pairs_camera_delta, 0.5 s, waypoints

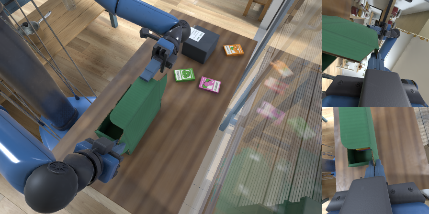R -113 106 537, 26 -9 96, 88 44 -20, 6. L -44 -85 593, -48 76 -43, 14 -41 -90, 2. Base. Camera 668, 3 -48 -88

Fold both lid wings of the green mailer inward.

R: position x=+0 y=+0 z=+0 rotation rx=-0.1 ry=-0.1 rz=+0.0 grip=-6 | L: position x=+1 y=-2 z=-4 rotation rx=+2.8 ry=-5.6 rz=+2.6 grip=+16 | base forward=+0 left=+0 turn_left=+0.0
